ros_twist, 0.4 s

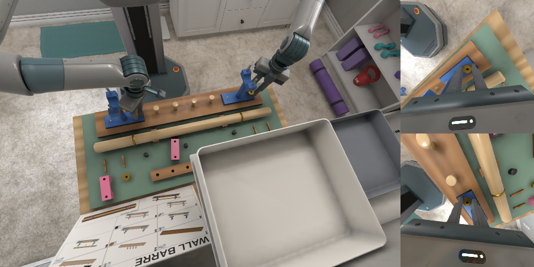R 499 -79 68, 0 -17 -99, 79 -60 11, 28. L 496 432 70, 0 -17 -98, 54 83 -15, 27. Base. Camera 838 16 772, -27 18 -95, 25 96 11

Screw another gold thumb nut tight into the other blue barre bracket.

right_twist: {linear: {x: 0.000, y: 0.000, z: -0.001}, angular: {x: 0.02, y: -0.36, z: -2.03}}
right_gripper: {position: 0.025}
left_twist: {linear: {x: -0.001, y: -0.001, z: -0.006}, angular: {x: 0.00, y: -0.08, z: -0.47}}
left_gripper: {position: 0.025}
cmd_vel: {linear: {x: 0.000, y: 0.000}, angular: {z: 0.000}}
